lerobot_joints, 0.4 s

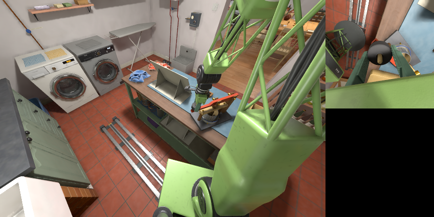R joints -15 16 141 0 22 -82, 502 115 230, 1 0 -100, 99 11 1, 55. Torso joints 671. Base. Camera 14 213 766, 61 15 -78, 24 -97 0
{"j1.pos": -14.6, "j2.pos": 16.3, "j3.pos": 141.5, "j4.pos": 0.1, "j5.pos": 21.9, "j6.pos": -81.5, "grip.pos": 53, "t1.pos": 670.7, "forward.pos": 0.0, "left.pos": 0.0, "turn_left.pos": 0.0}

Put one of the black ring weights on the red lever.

{"j1.pos": -14.6, "j2.pos": 18.0, "j3.pos": 142.7, "j4.pos": 0.1, "j5.pos": 18.9, "j6.pos": -81.5, "grip.pos": 44, "t1.pos": 670.8, "forward.pos": 0.1, "left.pos": 0.1, "turn_left.pos": 0.0}
